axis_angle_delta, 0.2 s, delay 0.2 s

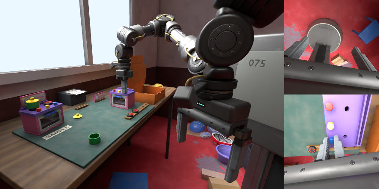R 267 -607 915, 0 0 -100, -70 -72 0, 13. L 314 -38 931, 0 0 -100, 0 -100 0, 110. Camera 537 125 1122, -44 -85 -28, -89 46 2

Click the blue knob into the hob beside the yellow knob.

right position: 0.0 0.0 -0.1; rotation: 0.85 -0.53 -0.02 0.2; gripper: 0.9
left position: 0.1 -0.1 0.0; rotation: 0.85 0.52 -0.03 0.1
